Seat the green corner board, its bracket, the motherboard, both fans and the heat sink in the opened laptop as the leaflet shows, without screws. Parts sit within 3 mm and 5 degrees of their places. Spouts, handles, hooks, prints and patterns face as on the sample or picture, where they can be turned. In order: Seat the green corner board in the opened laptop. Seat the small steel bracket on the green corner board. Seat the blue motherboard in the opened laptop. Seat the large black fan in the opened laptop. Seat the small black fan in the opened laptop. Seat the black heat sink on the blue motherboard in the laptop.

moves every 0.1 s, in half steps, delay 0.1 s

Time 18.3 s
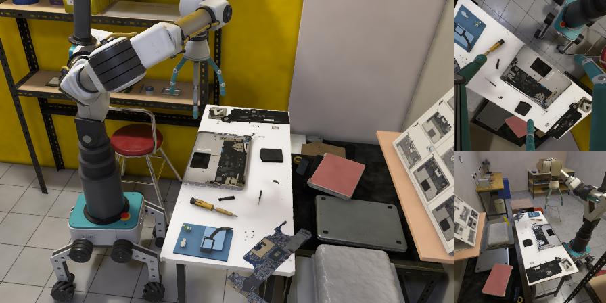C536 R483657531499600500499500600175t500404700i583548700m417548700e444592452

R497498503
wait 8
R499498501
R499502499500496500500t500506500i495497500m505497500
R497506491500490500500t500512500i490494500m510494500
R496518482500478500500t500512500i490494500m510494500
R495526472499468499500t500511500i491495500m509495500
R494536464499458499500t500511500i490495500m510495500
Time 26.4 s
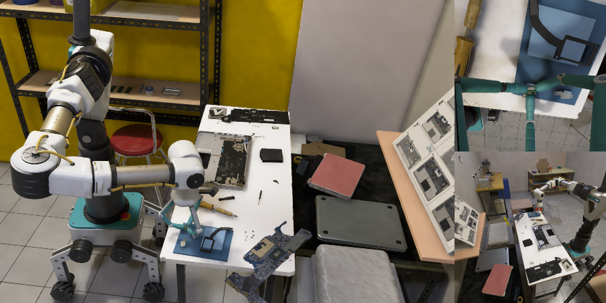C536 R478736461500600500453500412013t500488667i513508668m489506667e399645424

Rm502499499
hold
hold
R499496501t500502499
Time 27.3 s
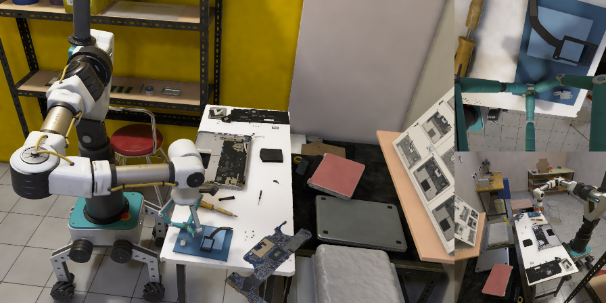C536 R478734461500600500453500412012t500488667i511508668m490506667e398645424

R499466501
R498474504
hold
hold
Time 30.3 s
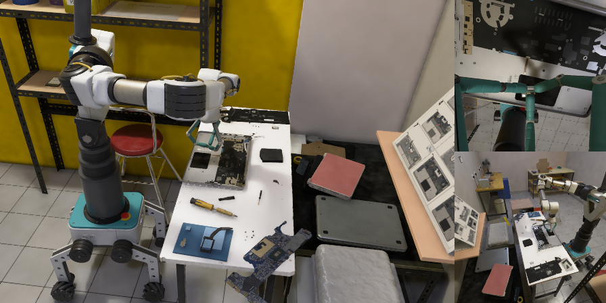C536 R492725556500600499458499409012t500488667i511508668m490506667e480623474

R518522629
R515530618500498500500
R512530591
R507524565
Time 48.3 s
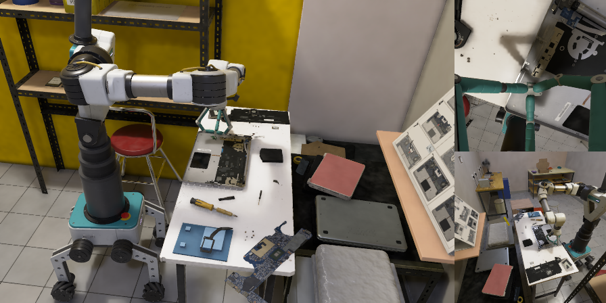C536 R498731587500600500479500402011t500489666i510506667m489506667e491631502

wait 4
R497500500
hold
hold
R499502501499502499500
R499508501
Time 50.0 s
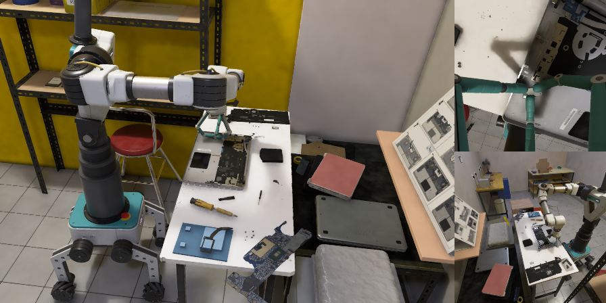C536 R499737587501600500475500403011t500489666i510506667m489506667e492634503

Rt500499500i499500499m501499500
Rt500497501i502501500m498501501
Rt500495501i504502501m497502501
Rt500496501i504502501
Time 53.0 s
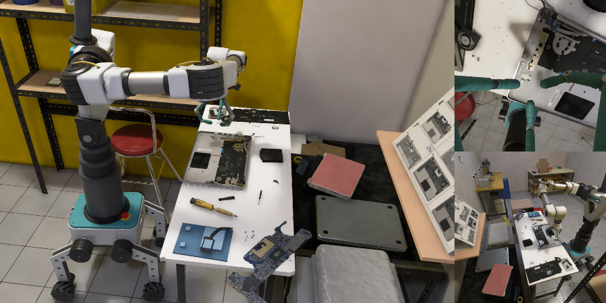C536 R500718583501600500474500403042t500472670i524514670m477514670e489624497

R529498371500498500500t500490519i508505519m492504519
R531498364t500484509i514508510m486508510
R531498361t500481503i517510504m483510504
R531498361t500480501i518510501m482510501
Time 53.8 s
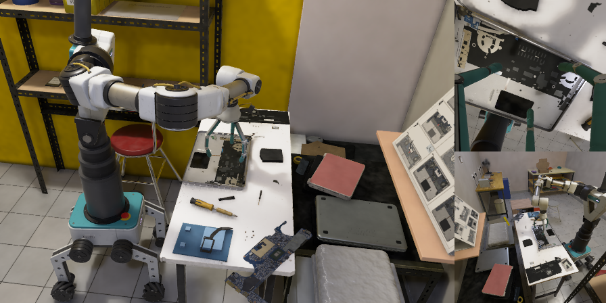C536 R510717541501600501475501403120t500433700i558533699m442534700e472625462

R532498359
R532498359e432516434
R531498361e435512443
R531496361e440510452
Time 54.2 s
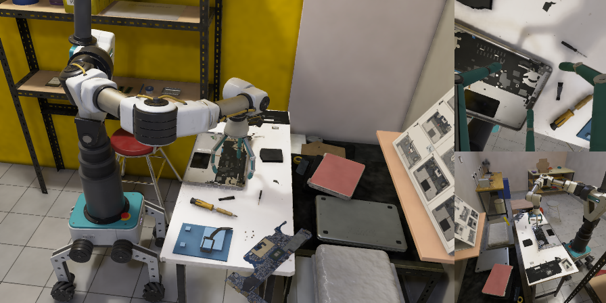C536 R516717518501600500476500403122t500433700i559534700m442533699e461628449

R531496361e442510456
R531498361
R532498362
R532498362500498500500
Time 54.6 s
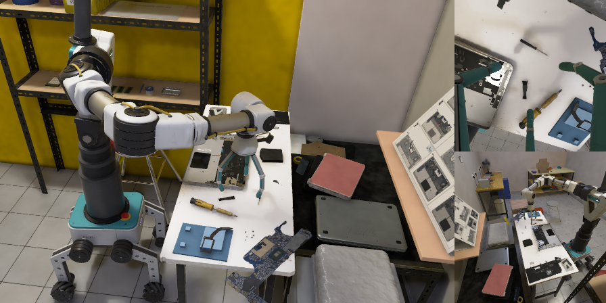C536 R522717495500600500476500403122t500433700i559534700m442533699e451629442

R532498362
R531500361
R531502361
R532510362497500500500e494510497
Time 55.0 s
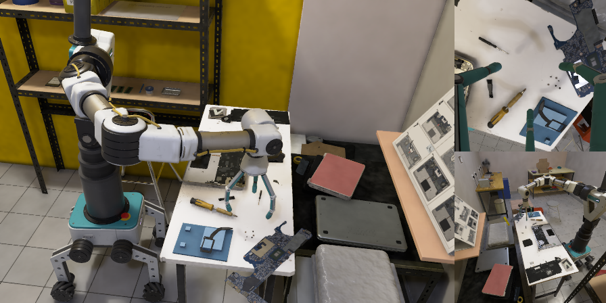C536 R527718472500600501477501403122t500433700i559534700m442533699e445632438

R531522366e506512503
R526534385e515514507
R521540406
R512534439499498499500
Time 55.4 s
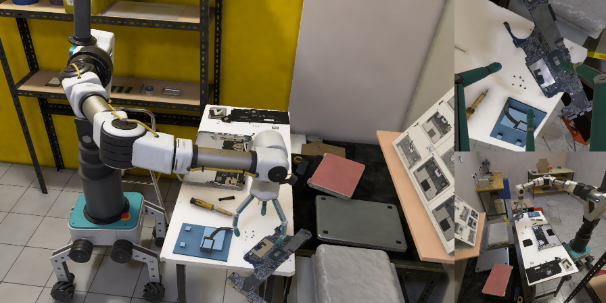C536 R533721450499600500477500403122t500433700i559534700m442533699e445634437

R507524466
hold
R499502499
hold
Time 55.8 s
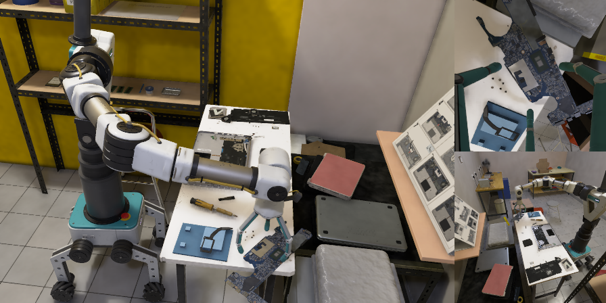C536 R535726442500600500478500402122t500433700i559534700m442533699e447636438

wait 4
R497496503
hold
hold
R497500503
R497504503
R497514503
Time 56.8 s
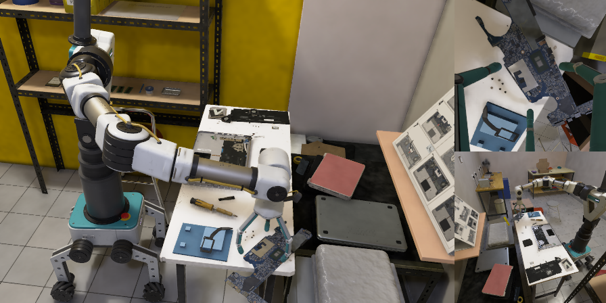C536 R535726442500600500478500403122t500433700i559534700m442533699e446636438

R500520503499500499500
R500522503
R500518503
R497512503
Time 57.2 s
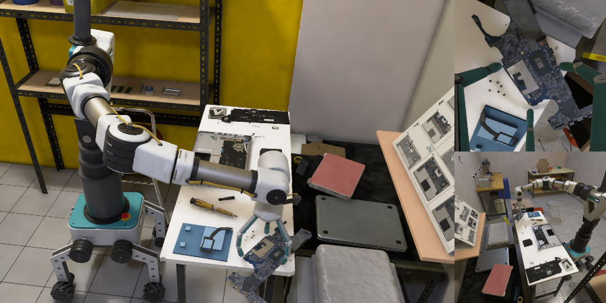C536 R535730442500600500478500403122t500433700i559534700m442533699e447637438

hold
hold
Rt500502500i498499500m503498500
Rt500508500i493496500m505497500
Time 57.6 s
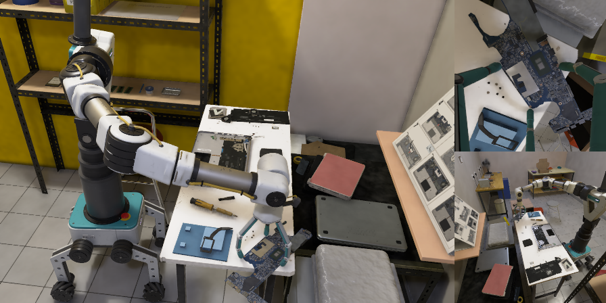C536 R535731442500600499478499402122t500433700i559534700m442534699e447638438

Rt500510500i491495500
Rt500505500i496498500m505497501
Rt500501500i501501500m505497501
R499500501t500503500i496497500
Rt500505500i494496500m507496500
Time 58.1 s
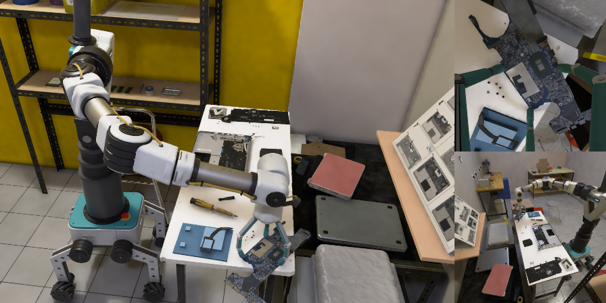C536 R535731442500600499478499403111t500440699i554531700m445531699e447638438

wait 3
R499498501
R499494501
R499486501
R499476501
R497464503
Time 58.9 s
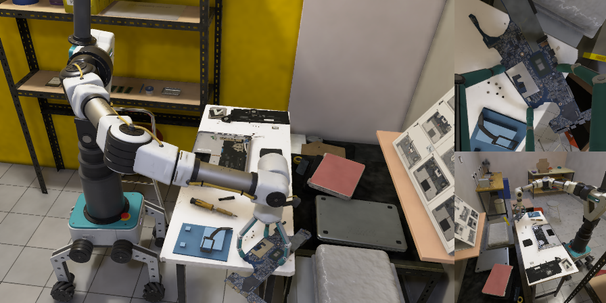C536 R535731442500600499478499402110t500440699i554531700m446531699e447638438

R497460503i493497500m507498500
R497464503
R497472503
R497482503
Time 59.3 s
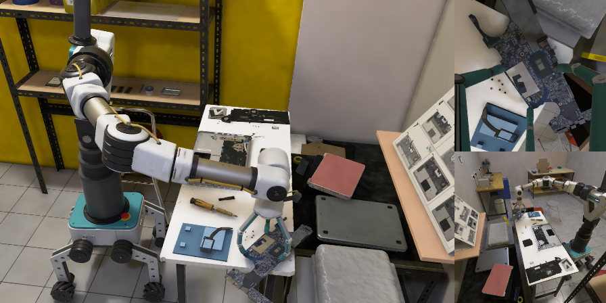C536 R535726442501600499478500403110t500441699i554531700m446531699e446636438

hold
hold
hold
R497484508500506500500
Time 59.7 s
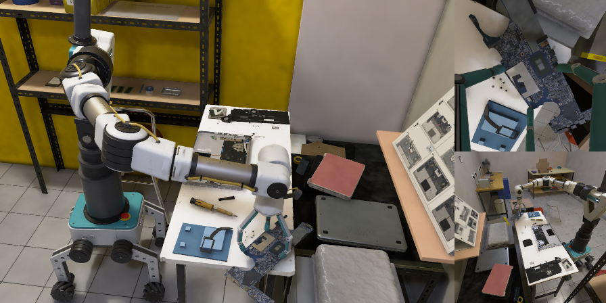C536 R535724442501600499478500403110t500441699i554531699m446531699e446635438

R495472518500512500500
R493458537500522500500
R491454552500532500500
R490464568500542500500
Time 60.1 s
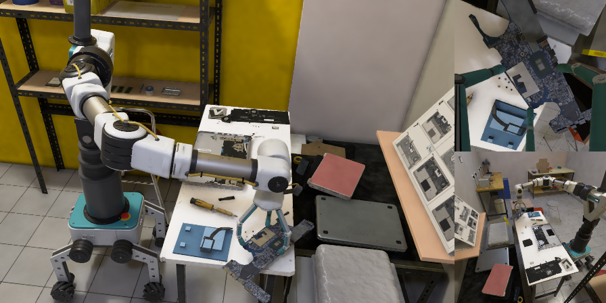C536 R535720445501600500470500404110t500441699i554531699m446531699e445634438

R488478575500548500500
R487488579501550499500e507488504
R488494580501550499500e508490506
R486496582501552499500
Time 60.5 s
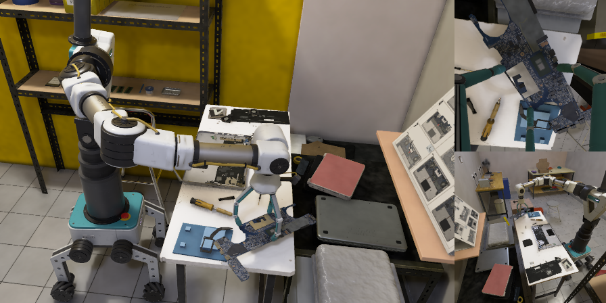C536 R533717456501600500447500415110t500441699i554531699m446531699e445632438

R488496580500552500500
R487498579501552501500
R487496579501552501500
R485496580501552501500
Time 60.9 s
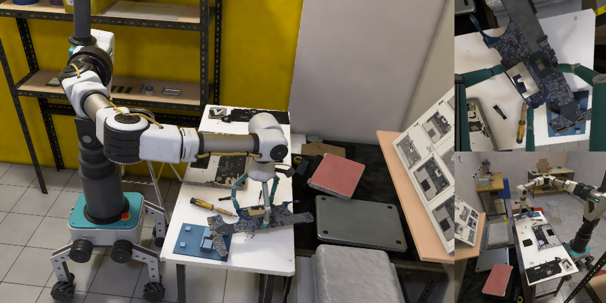C536 R531717467501600500427500432110t500441699i554531699m446531699e447631439

R485496580500552500500
R486496582500550500500
R488496580500550500500
R488496580500552500500e526490519
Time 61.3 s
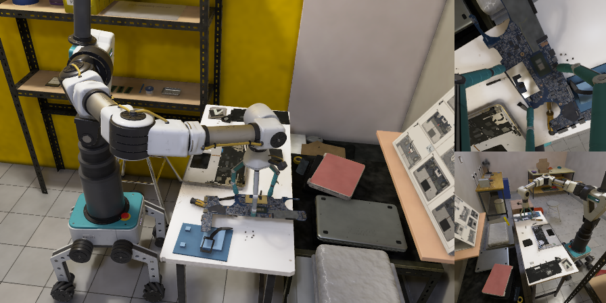C536 R529717482500600500409500459110t500441699i554531699m446531699e450630441

R487498579500552500500e528490521
R487496579501552501500e529492522
R487496579503552500500t500502500i492498500m507498501e530494523
R488496580501552501500
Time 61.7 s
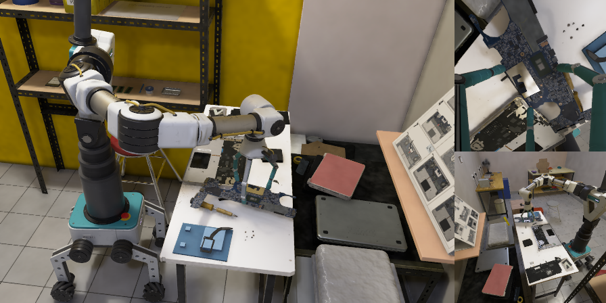C536 R527717494500600500401500487110t500441699i554531699m446531699e454628444

R487496579500552500500
R486496582500550500500
R487496579500552500500
R487498579500552500500
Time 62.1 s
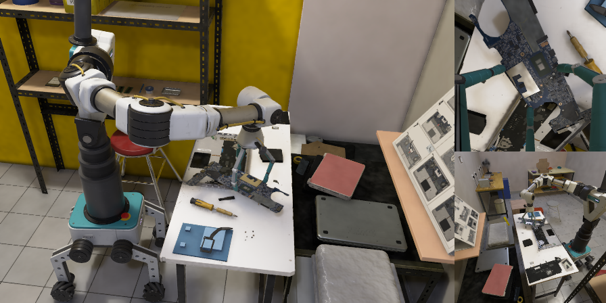C536 R525717507500600500401500516110t500441699i554532699m446531700e459627448

R487498579500552500500
R488496580500552500500
R486496582500550500500e536492538
R488496580501552501500e534490539
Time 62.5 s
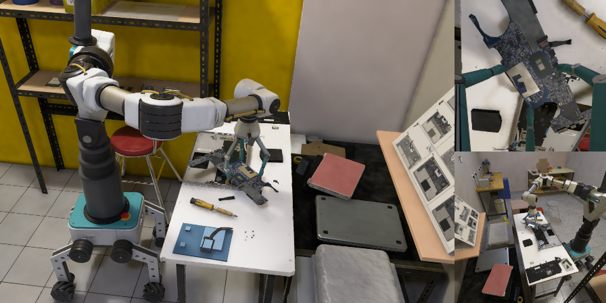C536 R523717520500600500410500544110t500441699i554532699m446531700e465625454

R487496579501552501500e534488542
R487496579501552501500
R487498579500550500500
R488500580500550500500
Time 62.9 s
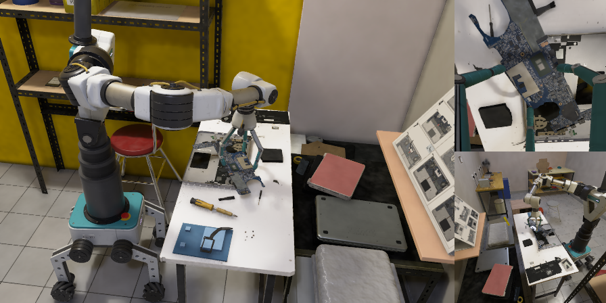C536 R521717532499600500427499568110t500441699i554532699m446531700e471623461

R487502579500550500500
R487510576500550500500
R487520570500546500500
R490526556500536500500
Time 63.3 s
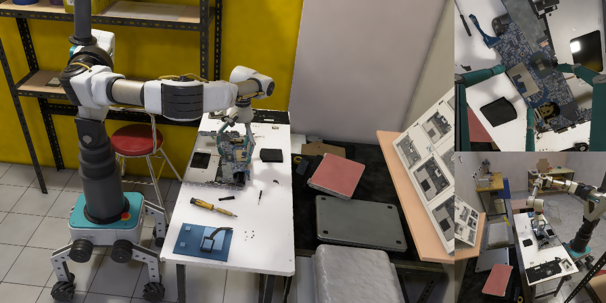C536 R519718545499600500448500586110t500441699i554532699m446531700e477622469

R493524539503524500500
R495516521503514500500
hold
hold
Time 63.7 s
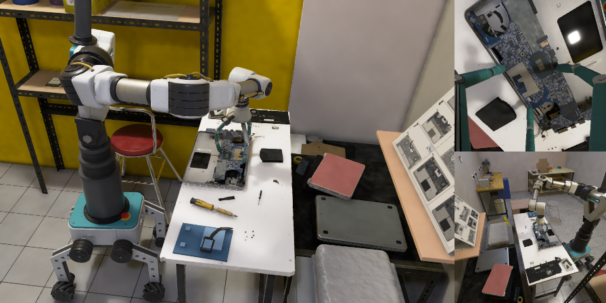C536 R518722551499600501461499592110t500441699i554532699m446531700e480624475

hold
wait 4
R499498501497500500500
hold
hold
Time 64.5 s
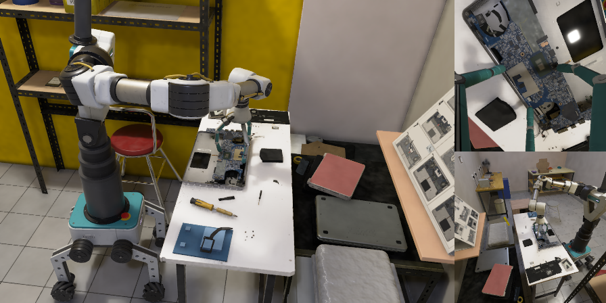C536 R518723551499600501461499592110t500441699i554532699m446531700e480624475

hold
R499500501
R499506501501500499500
R499514501
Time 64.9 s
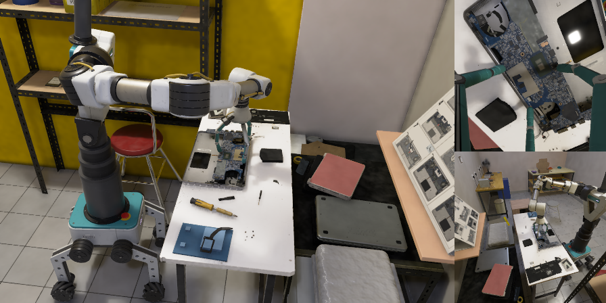C536 R519723551499600500461500592110t500441699i554532699m446531700e480624475

R499520501
R497522500
R499520501
R499512501
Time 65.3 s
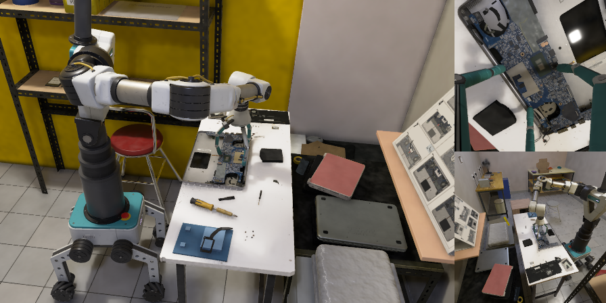C536 R519726551500600501461499592110t500441699i554532699m446531700e481626475

R499506501
hold
Ri494498500m505499500
R499498501t500501500i498499500m502500500
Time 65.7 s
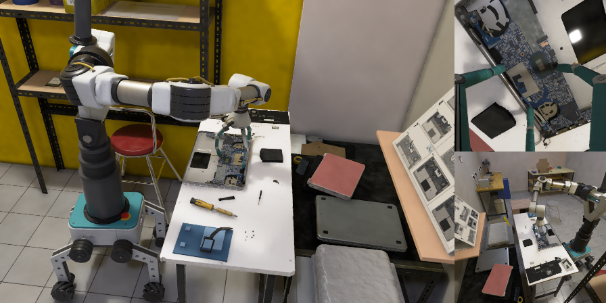C536 R519728551500600501461499592110t500441699i554532699m446531700e481627475

Rt500499500i501500500m499500500
Rt500498500i501501500m499501500
Rt500495500i502501500m498501500
hold
hold
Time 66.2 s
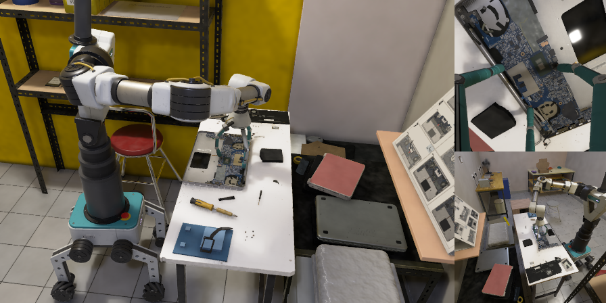C536 R519728551500600501461499592113t500438700i555532699m445532700e481627475

hold
R499490501
R499482501t500497500
R499464501e494480497
R497450503t500499500
R497448503t500501500
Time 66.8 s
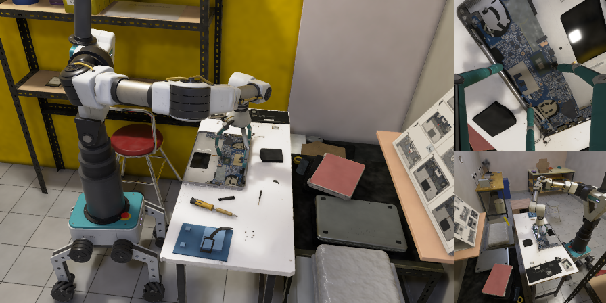C536 R519726551500600501461499592115t500435700i555532699m445532700e481626475

R497458503
R499474501
hold
hold
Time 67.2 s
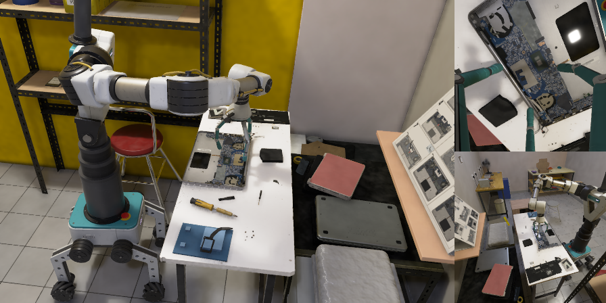C536 R519719551500600501461499592114t500436699i555532699m445532700e479622475

R499498501499500499500
hold
hold
hold
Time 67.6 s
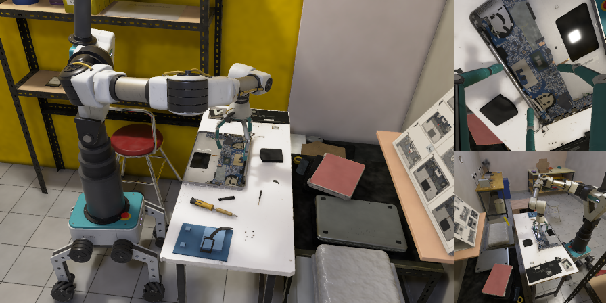C536 R519719551500600500461500592114t500436700i555532699m445532700e479621475

Rt500499500i502500500m498501500
Rt500491501i509504501m491505501
Rt500479501i518510501m482511501
Rt500473500i523514500m477513500
Rt500479499i518511499m482510499
